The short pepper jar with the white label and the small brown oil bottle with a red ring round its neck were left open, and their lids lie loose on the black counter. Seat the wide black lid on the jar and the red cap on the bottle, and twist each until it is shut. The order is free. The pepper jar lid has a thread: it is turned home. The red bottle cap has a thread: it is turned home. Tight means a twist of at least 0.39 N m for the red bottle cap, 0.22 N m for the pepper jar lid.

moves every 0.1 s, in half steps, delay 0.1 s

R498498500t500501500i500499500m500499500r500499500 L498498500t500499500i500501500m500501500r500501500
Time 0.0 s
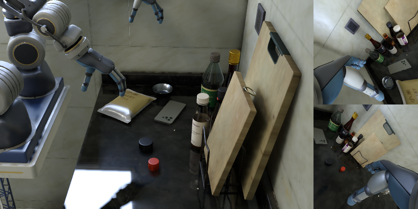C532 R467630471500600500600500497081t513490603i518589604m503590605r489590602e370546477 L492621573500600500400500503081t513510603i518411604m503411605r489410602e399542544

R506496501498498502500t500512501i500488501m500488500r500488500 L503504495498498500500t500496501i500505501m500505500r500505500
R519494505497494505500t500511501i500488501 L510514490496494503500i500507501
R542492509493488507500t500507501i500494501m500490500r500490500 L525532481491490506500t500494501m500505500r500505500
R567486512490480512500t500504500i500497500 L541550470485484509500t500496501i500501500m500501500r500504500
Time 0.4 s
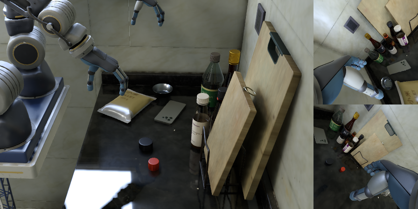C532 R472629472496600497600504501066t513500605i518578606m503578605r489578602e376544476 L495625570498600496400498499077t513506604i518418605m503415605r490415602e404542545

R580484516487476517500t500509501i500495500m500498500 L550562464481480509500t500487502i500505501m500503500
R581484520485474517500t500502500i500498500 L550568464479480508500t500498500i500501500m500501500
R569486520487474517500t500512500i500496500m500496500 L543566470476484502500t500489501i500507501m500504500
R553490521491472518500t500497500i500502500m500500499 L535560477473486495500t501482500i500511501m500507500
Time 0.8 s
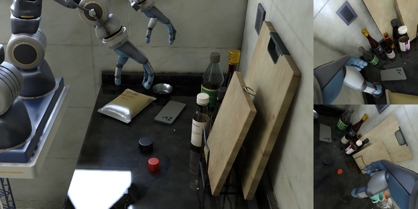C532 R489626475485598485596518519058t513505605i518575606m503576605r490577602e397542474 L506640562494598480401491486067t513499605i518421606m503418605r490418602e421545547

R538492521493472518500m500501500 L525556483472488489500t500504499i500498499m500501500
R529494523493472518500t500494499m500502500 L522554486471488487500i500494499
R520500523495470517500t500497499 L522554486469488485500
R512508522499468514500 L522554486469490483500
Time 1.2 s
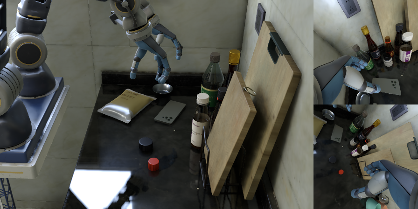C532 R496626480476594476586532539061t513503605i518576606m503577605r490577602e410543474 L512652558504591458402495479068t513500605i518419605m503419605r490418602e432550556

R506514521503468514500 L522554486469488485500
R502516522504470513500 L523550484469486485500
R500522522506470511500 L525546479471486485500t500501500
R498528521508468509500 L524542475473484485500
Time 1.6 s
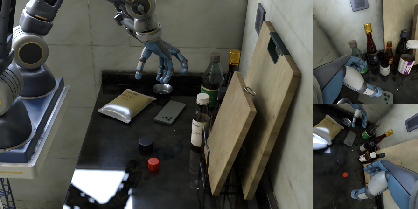C532 R497629484473592472573539556062t512502604i518576606m503577605r490577602e417545473 L517662554517579441404499472071t513502605i518419605m503419605r490418602e442557562

R498534521510468508500 L524540473471482487500
R498540521514468508500 L526538473471482487500
R498542521515468505500 L526538473473484487500
R497542519514468501500 L525540471474484489500
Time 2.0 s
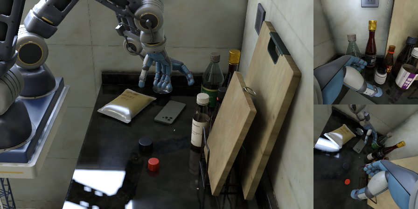C532 R497638490474593474552536578062t512502604i518576606m503577605r490577602e427548471 L525672547534561428409502458072t513503605i518419605m503419605r490418602e458570567

R497544519514468499500 L524542475476486490500
R497548519514470499500 L525548481480488491500
R497552519516470499500 L525552489487492494500
R497552517518468497500 L524554498
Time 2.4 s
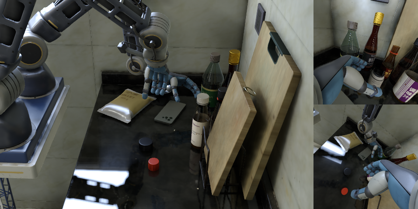C532 R497648494480595478534528590062t512502604i518577606m503577605r490577602e433551469 L530681543543548424413500451072t513503605i518419605m503419605r490418602e466581569

R495552517515468495500 L518546501
R493554518515470495500 L511530502
R487554517515470493500 L506514501
R482554515515468491500 L502504500
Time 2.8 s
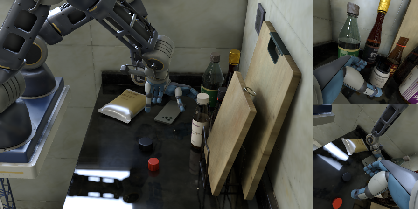C532 R497660498487598486512516598062t512502604i518577606m503577605r490577602e442556463 L534690544544547424413500450072t513503605i518419605m503419605r490418602e472591570

R480556516515468491500 L498500500
R480556516515470491500
R482556515513472492500
R482558513511476492500
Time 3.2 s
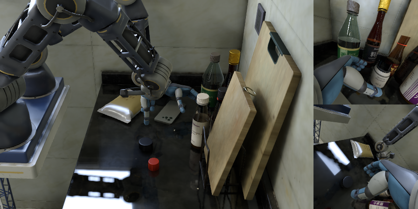C532 R493675502497600496487504599062t512502604i518577606m503577605r490577602e453566455 L534690544544547424413500450072t513503605i518419605m503419605r490418602e473592570

R487560508509482494500
R492560503506490497500
R496550503502496498500
R496534501
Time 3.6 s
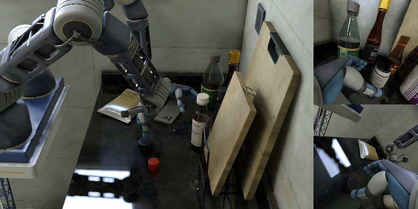C532 R491686504499600500478500597062t512502604i518577606m503577605r490577602e460574450 L534690544544547424413500450072t513503605i518419605m503419605r490418602e473592570

R498518500
hold
hold
hold
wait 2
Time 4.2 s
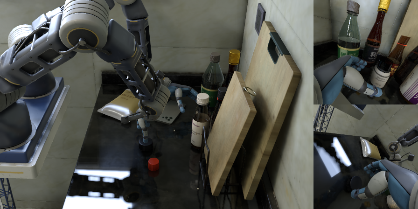C532 R491690504500600500478500597062t512502604i518577606m503577605r490577602e463578449 L534690544544547424413500450072t513503605i518419605m503419605r490418602e473592570

R496496499 L498496500
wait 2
L498498498
R500502500 L501500496
R500506502 L506502491
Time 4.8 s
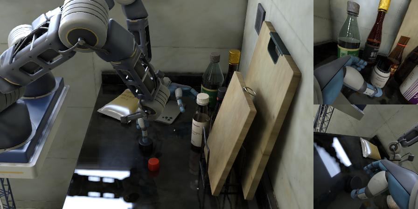C532 R491690503500600500478500597062t512502604i518577606m503577605r490577602e462578449 L534690543544547424413500450072t513503605i518419605m503419605r490418602e473592569

R502514502 L513506481
R504522501 L518510474
R504526501 L519512472e512518490
R502526502500498500500 L519510470
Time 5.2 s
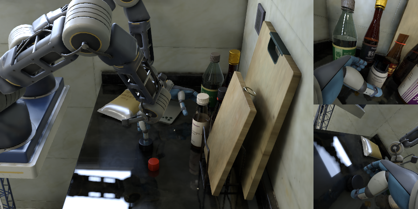C532 R492694504500600500478500597062t512502604i518577606m503577605r490577602e465582449 L538692539544547424413500450072t513503605i518419605m503419605r490418602e475595567

R500526500 L517506472
R500524498 L515504473
R500516498 L509502480
R498508500 L504500489
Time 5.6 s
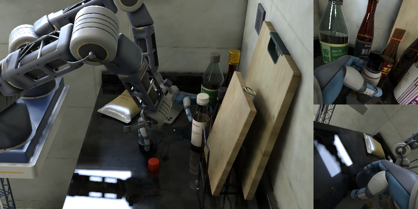C532 R493700504500600500477500597062t512502604i518577606m503577605r490577602e468586449 L542694533544547424413500450072t513503605i518419605m503419605r490418602e477597563

L501498496
R498500500
hold
hold
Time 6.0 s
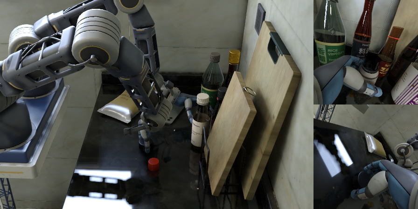C532 R493701504500600500477500597062t512502604i518577606m503577605r490577602e469586448 L542694532544547424413500450072t513503605i518419605m503419605r490418602e477597563

Rt500506500i500496500m500495500r500496500 Lt500495500i500505500m500505500r500505500
R498498500500502500500
Rt500506500m500495500r500496500 Lm500505500r500505500
Rt500505500i500496500m500495500r500495500 Lt500496500i500504500m500505500r500505500
Rt500505500m500495500r500495500 Lt500495500i500505500m500505500r500505500
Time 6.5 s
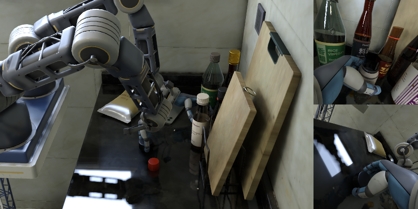C532 R492701504500600500478500597052t513508604i518573606m503572605r490573602e468586448 L542694532544547424413500450062t513498605i518423605m504424605r490423602e477597563

Rt500505500i500496500m500495500r500495500 Lm500505500r500505500
Rt500504500i500496500m500495500r500495500 Lt500496500i500505500m499500500r500505500
Rt500504500i500496500m500495500r500495500 Lt500496500i500505500m500499500r500505500
Rt500499500i500495500m499500500r500495500 Lt500496500i500505500m500498500r500505500
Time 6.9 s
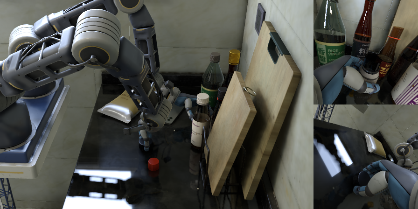C532 R492701504500600500478500597043t513512604i518568606m503567605r490567602e468586448 L542694532544547424413500450053t513493605i518429605m503427605r490429602e477597563

R498494498i500495500m500501500r500495500 Lt500496500i500505500r500505500
R498484498500494500500i500494500r500495500 Lt500493500i500503500m500503500r500501500
R498470500500490500500t500506499i500497499m501498499 Lt501479497i500510499m500507499r500502500
R500452502500482500500t501522497i500490498m500493499 Lt502465492i500517497m500511499r500504499
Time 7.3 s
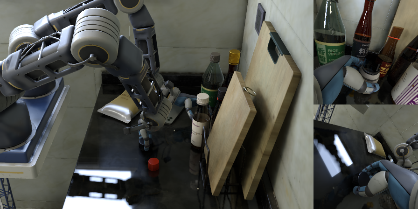C532 R492698504500600500475500597043t513510604i518563606m503567605r490561602e467584449 L542694532544547424413500450050t513492605i518432606m503427605r490432602e477597563

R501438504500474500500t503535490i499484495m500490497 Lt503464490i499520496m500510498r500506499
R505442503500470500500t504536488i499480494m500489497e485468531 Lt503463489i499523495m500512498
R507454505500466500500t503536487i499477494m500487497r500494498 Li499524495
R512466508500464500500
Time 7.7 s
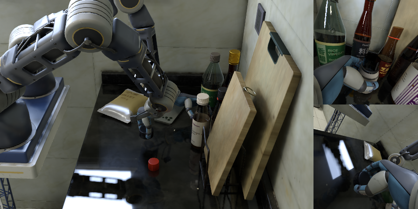C532 R494687504500600500456500590037t513515604i517564605m503566605r489560603e464577455 L542694532544547424413500450045t514488605i517432605m503430605r489432602e477597563

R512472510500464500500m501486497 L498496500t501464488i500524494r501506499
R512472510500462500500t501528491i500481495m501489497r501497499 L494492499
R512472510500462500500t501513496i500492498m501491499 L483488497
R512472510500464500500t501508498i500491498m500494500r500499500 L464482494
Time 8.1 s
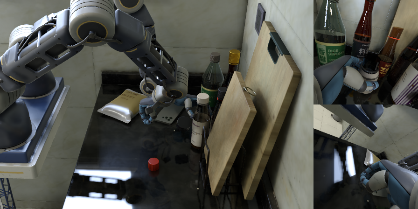C532 R496680507500600500432500574000t514540597i517548602m504554602r490555601e466578460 L541693532544547424413500450045t514489604i518432605m503430605r489432602e477596563

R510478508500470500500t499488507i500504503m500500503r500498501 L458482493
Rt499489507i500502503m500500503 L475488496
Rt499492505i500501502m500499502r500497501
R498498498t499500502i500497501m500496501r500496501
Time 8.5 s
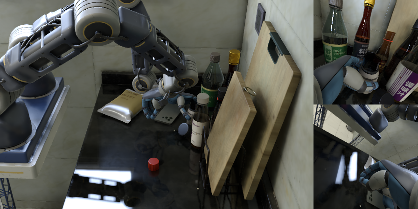C532 R498677508500600500421500561006t513532604i517550605m504551605r490554602e467579462 L535691531544547424413500450045t513489604i518433605m503430605r489432602e476593562

R498498500500500500500t500504500i500494500m500495500r500496500
Rt500498500i500501500m500504500r500501500
Rt500481500i500518500m500517500r500512500
Rt500469500i500528500m500529500r500527500
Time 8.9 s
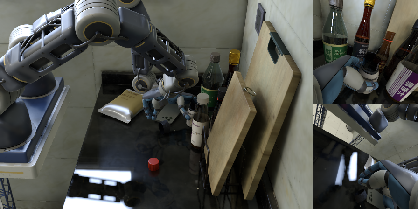C532 R498677508500600500421500561004t513532604i517547606m504550606r490551602e467579462 L536691531544547424413500450045t513489604i518433605m503430605r489432602e476593562

Rt500473500i500525500
Ri500516499
hold
hold
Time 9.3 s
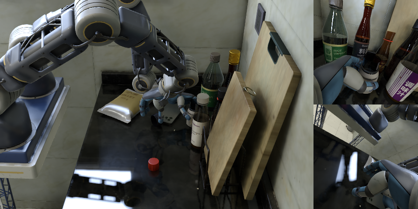C532 R498677508500600500421500561059t513504605i517575606m504576606r490576602e467579462 L536691531544547424413500450045t513489604i518433605m503430605r489432602e476593562

hold
hold
hold
hold
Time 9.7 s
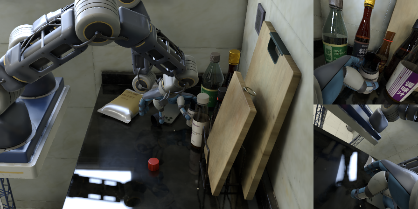C532 R498677508500600500421500561062t513502605i517577605m504577606r490577602e467579462 L536691531544547424413500450045t513489604i518433605m503430605r489432602e476593562

hold
hold
hold
Lt501464489m501511498
hold
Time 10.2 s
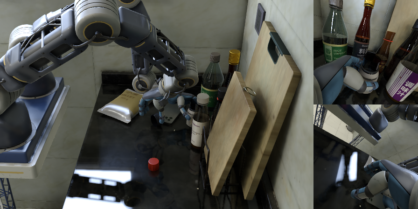C532 R498677508500600500421500561062t513502605i517577605m504577606r490577602e467579462 L536691531544547424413500450045t513489604i518433605m503430605r489432602e476593562

hold
hold
hold
hold
R498498498500532500500 L496496503
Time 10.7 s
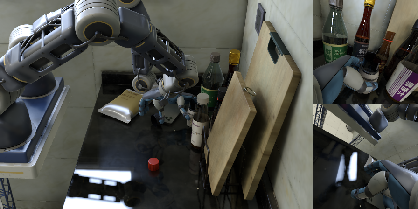C532 R498677508500600500421500561062t513502605i517577605m504577606r490577602e467579462 L536691531544547424413500450045t512489604i518433605m504430605r490431602e476593562

R498498500500564500500 L493494507500504500500
R498496500500584500500 L490492514500508500500
R498498500500594500500 L489490520500508500500
R498498498500596498500 L490488522500510500500
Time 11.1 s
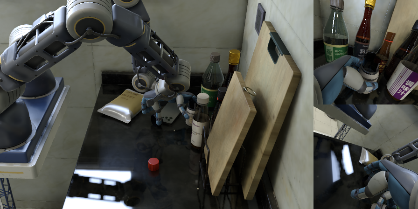C532 R498677508499600500460500592062t513502605i517577605m504577606r490577602e460572456 L534690533541547422412500453045t512489604i518433605m504430605r490431602e474592565

R498498500500588500500 L490488522500510500500
R501500504502558502500 L491492518500508500500
R503504508502530502500 L494494511
R505510515503524504500 L497496505
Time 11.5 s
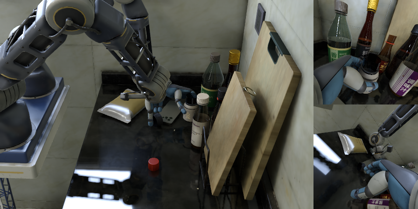C532 R499677509499600501514499599062t513502605i517577605m504577606r490577602e455569452 L532689537536547420409500459045t512489604i518433605m504430605r490431602e472590568

R506512521505530507500
R508514523505534507500
R508514523505534507500
R506514523505532507500
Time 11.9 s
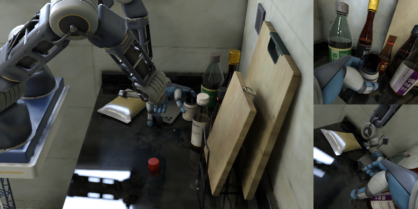C532 R500680513494600505537498593062t513502605i517577605m504577606r490577602e459573450 L532689538536547420409500459045t512489604i518433605m504430605r490431602e472590568

R506512523505532507500
R506512523505532507500
R508514523503532508500
R506514523503532508500 Lt503464489
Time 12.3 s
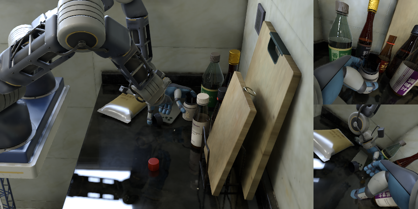C532 R502684519490599511559497581062t513502605i517577605m504577606r490577602e463580446 L532689538536547420409500459045t512489604i518433605m504430605r490431602e472590568

R506512523505532507500e525560459
R506512521505534507500
R506512521505532507500
R505510517505526505500
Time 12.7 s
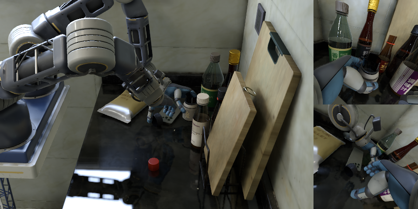C532 R504687524487598517577499564062t513502605i517577605m504577606r490577602e468592438 L532689538536547420409500459045t512489604i518433605m504430605r490431602e472590568

R504506511503518504500
R501502506502510502500
hold
hold
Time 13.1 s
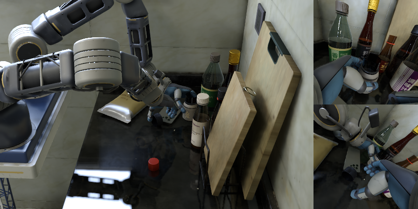C532 R505688526487597521584500554062t513502605i517577605m504577606r490577602e469597437 L532689538536547420409500459045t512489604i518433605m504430605r490431602e472590568

R498498500
R496500503
R492506510
R485512519500498500500 Lt504463489r501506500
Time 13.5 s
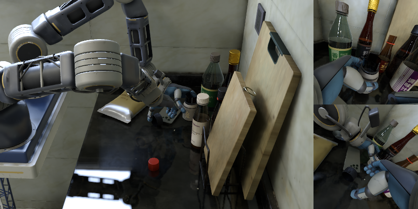C532 R504689527487597520584500554062t513502605i517577605m504577606r490577602e470598437 L532689538536547420409500459045t512489604i518433605m504430605r490431602e472590568

R479516528e518532511
R476520535e521538513
R475518529e518536511
R475510521e512522510
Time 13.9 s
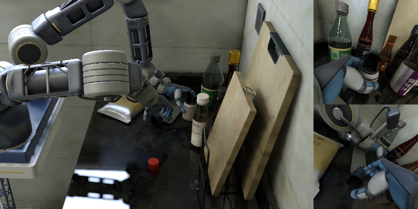C532 R500693533487597520584500555062t513502605i517577605m504577606r490577602e474605440 L532689538536547420409500459045t514489604i518433605m504430605r490432602e472590568

R479500508e504510499
R481494495e497500494
R480490489e492494489
R482490489e492492489
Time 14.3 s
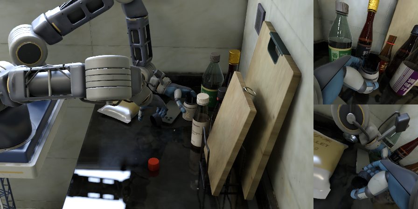C532 R495693534487597520584500555062t513502605i517577605m504577606r490577602e474606439 L532689538536547420409500459045t514489604i518433605m504430605r490432602e472590568

R482490489e492492489
R482492489e494496489
R482496489498498500500e494498489
R482496489
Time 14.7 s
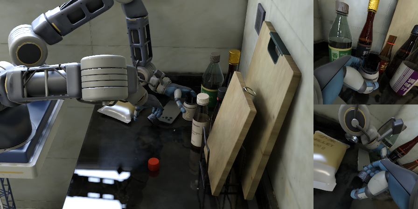C532 R492692531487597520583500555062t513502605i517577605m504577606r490577602e472604436 L532689538536547420409500459045t514489604i518433605m504430605r490432602e472590568

R484496491500500500500
R488498492
hold
hold
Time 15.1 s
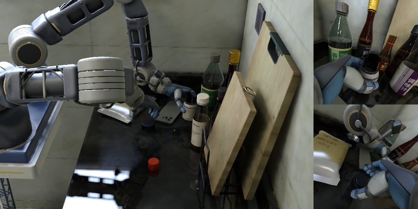C532 R490691530487597520584500555062t513502605i517577605m504577606r490577602e471605434 L532689538536547420409500459045t514489604i518433605m504430605r490432602e472590568

R496498501
hold
R498498500
R500500502497496496500
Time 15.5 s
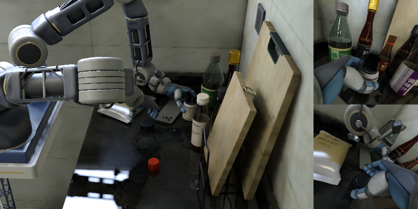C532 R489691530487597520583500555062t513502605i517577605m504577606r490577602e471605435 L532689538536547420409500459045t514489604i518433605m504430605r490432602e472590568

R502500502495492495500
R505502503490488492500
R509504504485482486500
R509506506481478485500
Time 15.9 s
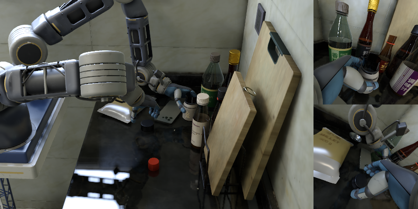C532 R491692530492599512578499563062t513502605i517577605m504577606r490577602e472601439 L532689538536547420409500459045t514489604i518433605m504430605r490432602e472590568

R509508504483480485500
R505514503488484488500
R502520502490490492500e513514514
R500524502
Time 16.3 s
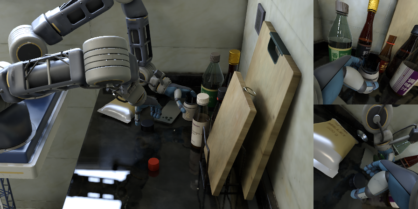C532 R493696531500600500570500572062t513502605i517577605m504577606r490577602e474599446 L532689538536547420409500459045t514489604i518433605m504430605r490432602e472590568

R500524500
R498518500
R498510500
R498504500
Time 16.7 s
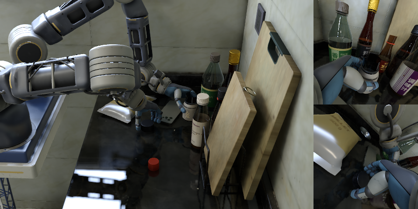C532 R493700531500600500569500572062t513502605i517577605m504577606r490577602e476604446 L532689538536547420409500459045t514489604i518433605m504430605r490432602e472590568

hold
hold
R500500498t500504500i500495500m500495500r500495500
L498496500500502500500
Rt500504500i500495500r500495500
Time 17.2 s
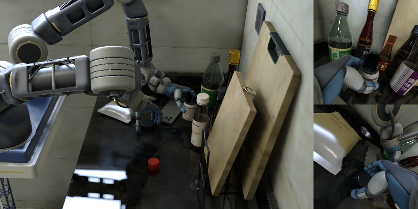C532 R493701531500600500569500572056t513505605i517573605m504573606r490574602e476604446 L532688538536547419409500459045t514489604i518433605m504430605r490432602e472590569

R500500498t500504500i500495500m500495500r500495500 Lt502463489i498523495r501506499
Rt500504500i500495500m500495500r500495500
Rt500504500i500495500m500495500r500495500
Rt500504500i500495500m500495500r500495500
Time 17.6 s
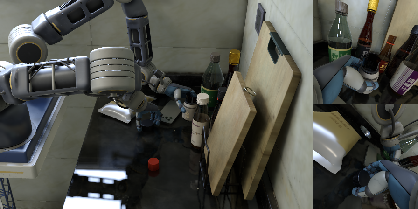C532 R494701530500600500569500572047t513509605i517568605m504568606r490568602e476604445 L532688538535547419409500460045t514489604i517432605m504430605r490432602e472590569

Rt500504500i500495500m500494500r500495500
Rt500504500i500495500m500494500r500495500
R498496500t500499500i500495500m500499500r500495500
R498488500500494500500t501513498i500494499m500497499r500495500
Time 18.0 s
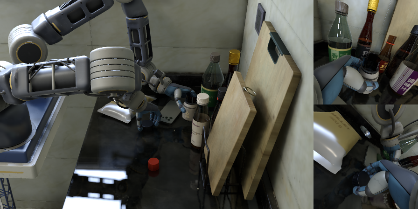C532 R494701530500600500569500572041t513510605i517564605m504564606r490563602e476604445 L532688538535547419409500460045t514489604i516432605m503430605r490432602e472590569

R498476498500488500500t502528493i500487497m500493497
R499460494500480500500t503539488i500482495m500490497e477448498
R500446490500472500500t503536488i499481494m500489496
R507438481500466500500t503536488i499477494m500485496r500497500
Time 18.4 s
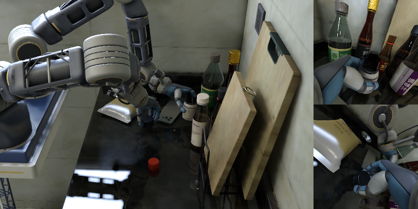C532 R493695530500600500560500580037t513514604i518563605m503564605r490559602e473598446 L532688538535547419409500460045t514489604i516432605m503430605r490432602e472590569

R513438469500464500500 L498496498t501464489
R518438462500464500500
R521436460500464500500t503536487r500495499
R521434458502462500500
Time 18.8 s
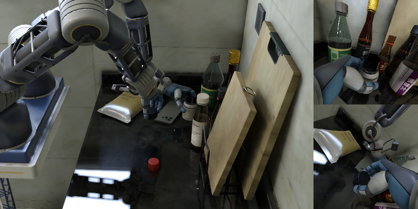C532 R498679521501600500533500594037t513513604i518563606m503563606r490557602e458570456 L532688538535547419409500460045t513489604i516432605m503430605r490432602e472590568

R518438456500462502500
R515448461500462502500 L498498500
R513458469500462500500
R508476478498464500500 L491498496500502498500
